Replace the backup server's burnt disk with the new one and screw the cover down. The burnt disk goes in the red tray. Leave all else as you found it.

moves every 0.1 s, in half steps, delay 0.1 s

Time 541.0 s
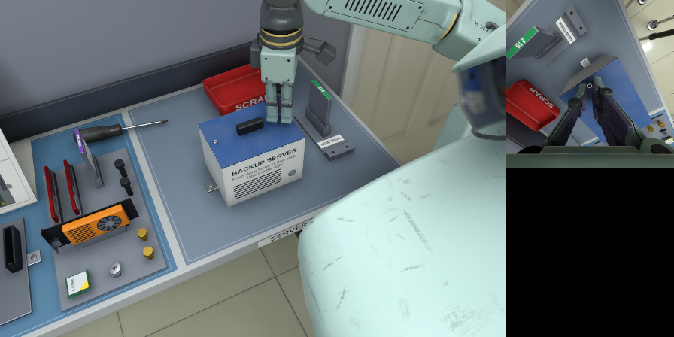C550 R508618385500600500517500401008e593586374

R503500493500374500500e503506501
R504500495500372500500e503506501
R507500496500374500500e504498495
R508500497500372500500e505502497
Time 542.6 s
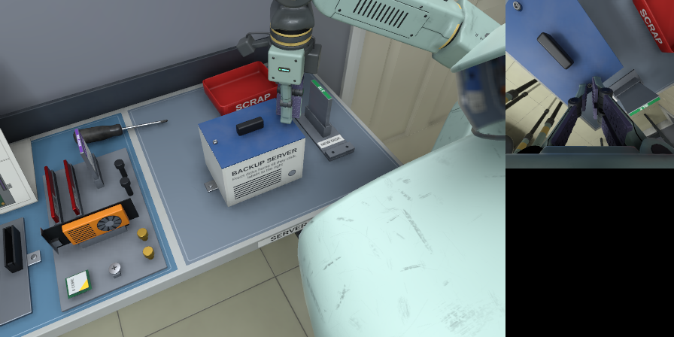C550 R512618384499600500527500596008e594593376

R499500498500542500500e509476485
R498500497500568500500
R498500497500588500500e511446466
R495500496500608500500e510434457
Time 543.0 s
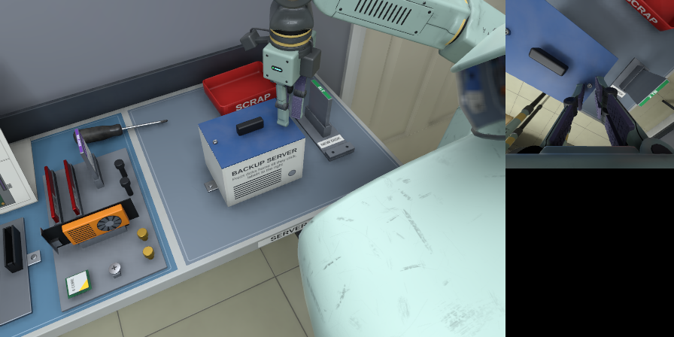C550 R511618384499600500565500576018e596586372

R495500496500620500500
R493500497500626500500e500454471
R493500500500628500500e496480491
R493500500498626501500e493498504
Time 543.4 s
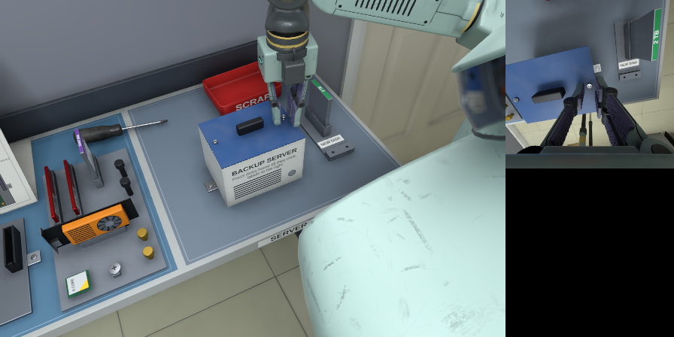C550 R510618383500600501600500500018e597577366

R494500502500628500500e493502507
R492500503500630500500e493508512
R493502504500626500500e493510512
R497500507500628500500e494508509
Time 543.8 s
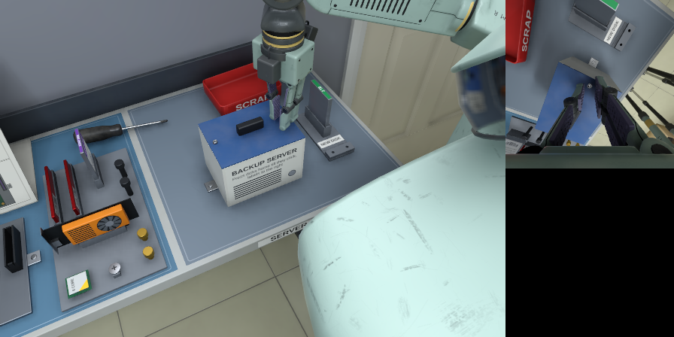C550 R509618384500600500553500415018e595578368

R498500508500626500500e496502505
R497500507500626500500e497496499
R500500507500626500500e499496498
R502500506500626500500e501502502
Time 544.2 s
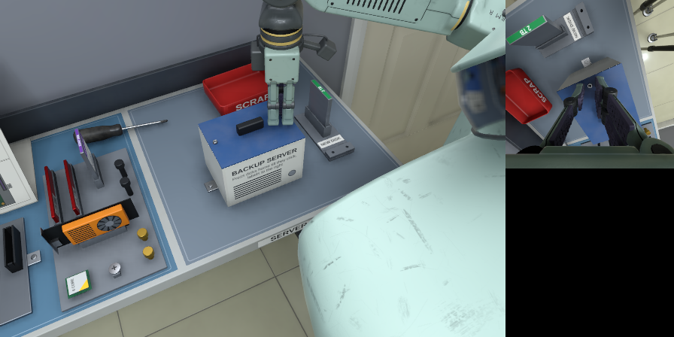C550 R508618385500600500466500406018e594577368

R504500507500626500500e502508503
R505502504500626500500e504498495
R507500503500626500500e504496492
R507500503500626500500e505500497
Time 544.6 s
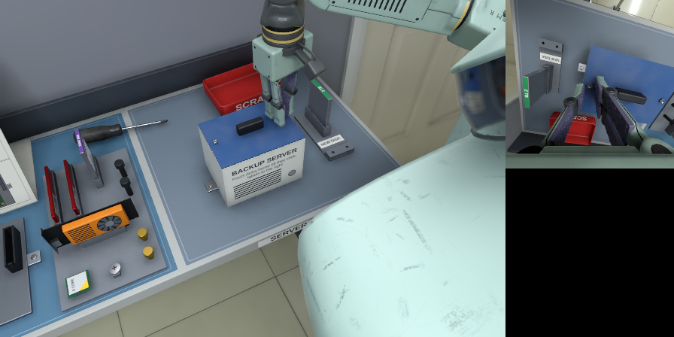C550 R509618386500600500410500456018e595577367

R508500502500630500500e505502497
R507500500500630500500e507500496
R508500497500626500500e505492489
R505502497500626500500e506494491
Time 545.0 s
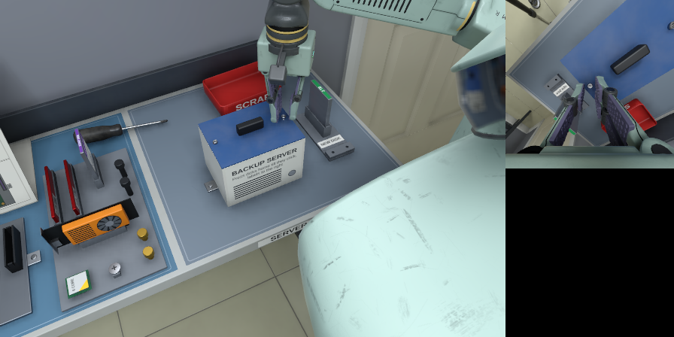C550 R511618386500600500415500553018e597577366

R504502495500626500500e506494491
R503502493498628501500e505484482
R503502493498620501500e505488485
R501502494500576500500e502498496
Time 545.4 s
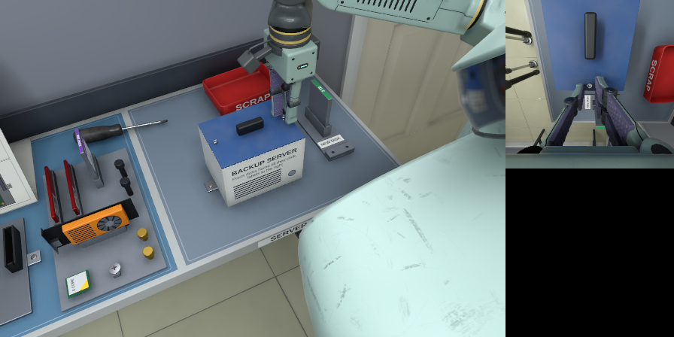C550 R511618385500600500484500599018e598575363

R502502499500532500500
hold
R500502500
R500502500500496500491
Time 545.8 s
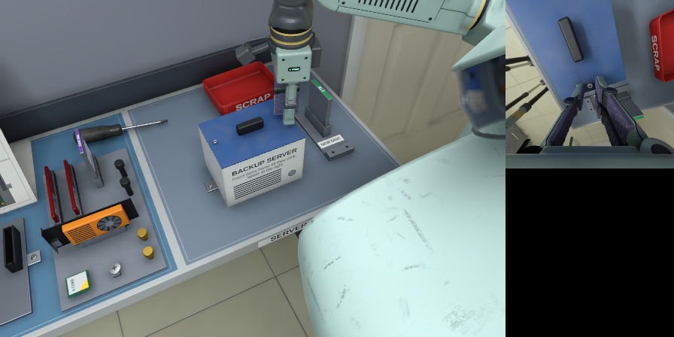C550 R512618385499600500490500600018e598575364

R498502501500480500491
R499502503500458500491
R499500506502432499487
R498500504500412500500
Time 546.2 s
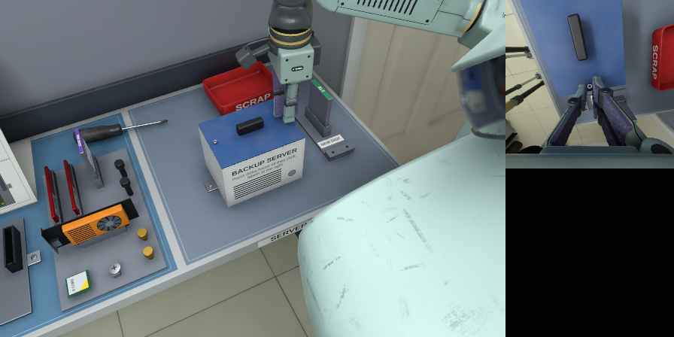C550 R511618386500600500458500591009e597580367

R496500505500394500500
R495500503500378500500e484536530
R493500504500374500500e491504508
R494500502500372500500e496490498
